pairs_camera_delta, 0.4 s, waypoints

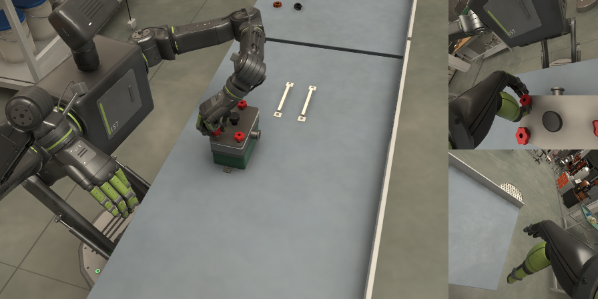R -228 85 967, 6 69 72, 88 31 -38, 96, tips 15 -12 123, 21 106 124, 4 106 125, -13 107 122, -28 104 102. L -24 -58 1388, 8 70 71, 98 -19 7, 22, tips 15 -29 124, 24 -65 125, 6 -66 125, -10 -43 56, -22 -42 51. Base. Camera 1092, -7 -69 -72

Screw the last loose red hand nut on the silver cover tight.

R: position x=+0 y=+1 z=+0 thumb thumb_x=+0 thumb_y=+0 thumb_z=+0 | L: position x=+0 y=+2 z=-2 rotation rx=+4.4 ry=+34.2 rz=+36.0 grip=-15 thumb thumb_x=+2 thumb_y=-32 thumb_z=-13 index index_x=-2 index_y=+15 index_z=-5 middle middle_x=+0 middle_y=+15 middle_z=-6 ring ring_x=+0 ring_y=+0 ring_z=+0 little little_x=+1 little_y=+1 little_z=+1 | base forward=+0 left=+0 turn_left=+0.0
